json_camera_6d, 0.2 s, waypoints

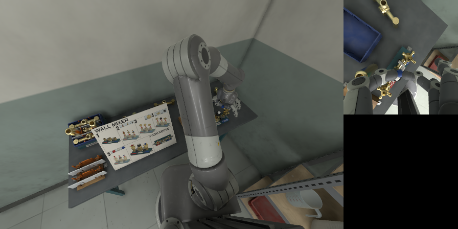R 351 -55 853, 19 46 87, 85 36 -38, 10, tips 0 -20 158, 30 95 176, 0 13 160, -30 94 176. Camera 821, 0 -59 -80
{"arm": {"position": [0.351, -0.055, 0.853], "rotation": [0.491, -0.810, 0.319, 0.849, 0.364, -0.383], "gripper": 0.010, "thumb": [0.000, -0.020, 0.158], "index": [0.030, 0.095, 0.176], "middle": [0.000, 0.013, 0.160], "ring": [-0.030, 0.094, 0.176]}}

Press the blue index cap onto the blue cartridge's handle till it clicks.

{"arm": {"position": [0.389, -0.061, 0.861], "rotation": [0.360, -0.863, 0.354, 0.916, 0.254, -0.311], "gripper": 0.000, "thumb": [0.000, -0.002, 0.147], "index": [0.030, 0.095, 0.176], "middle": [0.000, -0.014, 0.142], "ring": [-0.030, 0.094, 0.176]}}
